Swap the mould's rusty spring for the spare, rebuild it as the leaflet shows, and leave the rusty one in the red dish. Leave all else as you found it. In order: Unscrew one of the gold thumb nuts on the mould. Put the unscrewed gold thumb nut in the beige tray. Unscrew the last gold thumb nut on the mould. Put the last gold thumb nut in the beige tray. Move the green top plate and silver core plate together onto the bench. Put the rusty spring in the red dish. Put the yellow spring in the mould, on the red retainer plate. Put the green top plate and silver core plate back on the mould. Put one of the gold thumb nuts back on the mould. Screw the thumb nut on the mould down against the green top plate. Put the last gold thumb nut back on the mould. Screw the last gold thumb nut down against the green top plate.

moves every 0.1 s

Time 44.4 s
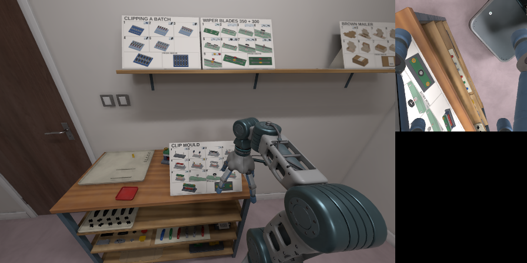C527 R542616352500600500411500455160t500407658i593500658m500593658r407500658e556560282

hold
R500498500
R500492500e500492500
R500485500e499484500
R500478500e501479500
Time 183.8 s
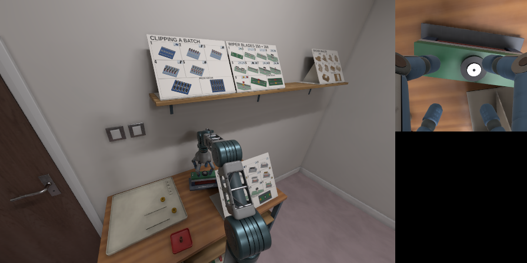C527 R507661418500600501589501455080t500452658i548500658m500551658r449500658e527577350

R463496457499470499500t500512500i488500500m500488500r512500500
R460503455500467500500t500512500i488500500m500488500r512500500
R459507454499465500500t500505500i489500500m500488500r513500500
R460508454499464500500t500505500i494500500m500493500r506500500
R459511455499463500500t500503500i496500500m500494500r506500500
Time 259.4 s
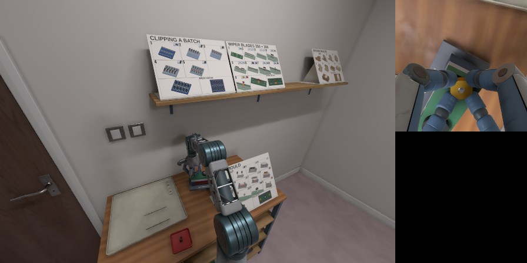C527 R491671421500600500515500599023t500480657i521500657m500521657r479500657e514582357

R500499500500540500500i482499492m501485493r516499492
R500499500500536500500i482498492m501485493r516498492
R500499500500531500500t500511495i483498492m501486493r516498492
R500499500500528500500t500508497i488498494m501491496r511498495
R500499500501527500500i486498494m501489495r513498494e502500499
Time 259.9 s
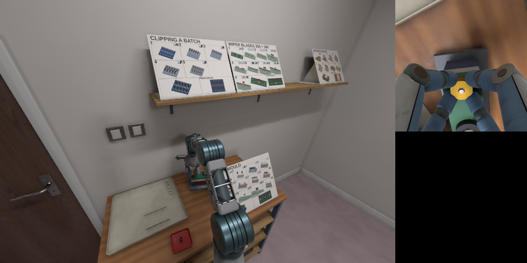C527 R491671421500600500574500567023t500480657i521500657m500522657r479500657e512580357

R500499500500522500500t500509495i485498492m501486493r515498492
R501499500500515500500t500510495i483498491m501484492r517498491
R500499500500511500500i483498491m501484492r517498491
R501499500500509500500i483498491m501484492r517498491
R500500500500500500500i483498491m501484492r517498491
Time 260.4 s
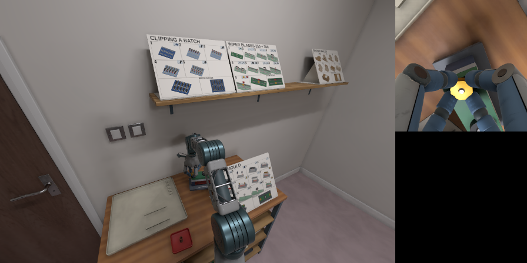C527 R490671421500600500587500549022t500480656i520500657m500522657r479500657e512581357

Ri483498491m501485492r517498491
R500500500500498500500i483498491m502485492r517498491
Ri483498491m502485492r517498491
Ri483498491m502485492r517498491
Rt500509496i485498492m501486494r515498492
R500499500500498500500t500504498i493499497m501494497r507499497
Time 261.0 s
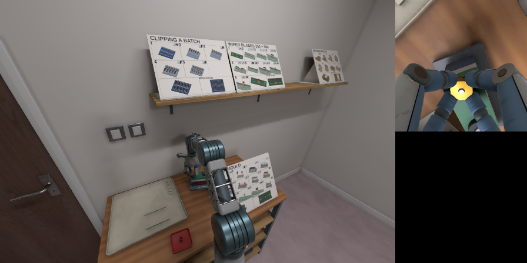C527 R490671421500600500585500552023t500480656i520500657m500522657r479500657e512581357

R500498500500495500500t500499500i501500500m500501500r499500500
R501492500500495500500t500497500i502500500m500503500r497500500
R501484500500497500500t500500499i500500499m500500499r500500499
R505474499500489500500t500499500i501500500m500501500r499500500
R510467498500476500500t500489500i512500500m500511500r489500500
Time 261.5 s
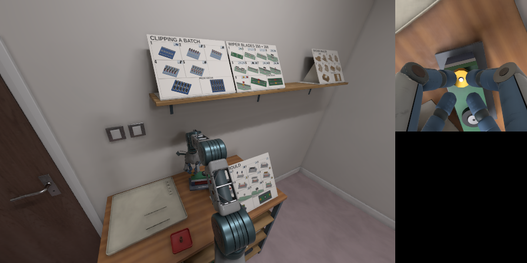C527 R492663421500600500576500565028t500478656i523500657m500524657r477500657e514579355

R518466496500467500500t500476501i524500501m500524501r477500501
R524469495500463500500t500467501i533500501m500533501r467500501
R523477495499469500500t500474500i526500500r474500500
R518485497499480500500t500486500
R510492499500490500500t500495500i507500499
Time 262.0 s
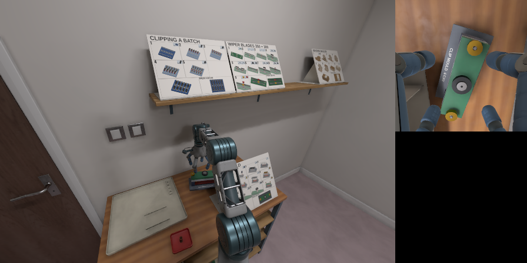C527 R502650419499600500534500594097t500442657i557500658m500558658r443500658e521574350

R504497499500496499500i503500500r497500500
hold
hold
hold
hold
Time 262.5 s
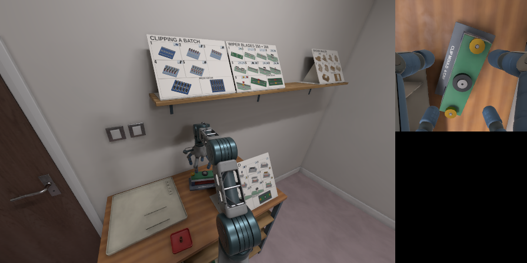C527 R503650418500600500532500595099t500441657i559500658m500559658r441500658e521573350

hold
hold
hold
hold
hold
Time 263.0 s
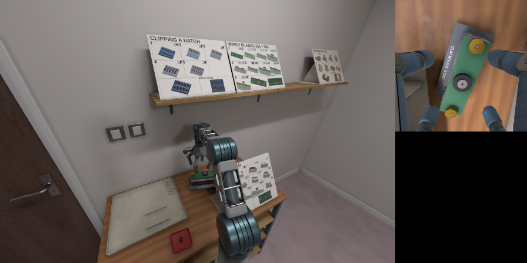C527 R503650418500600500532500595099t500441657i559500658m500559658r441500658e521573350

done
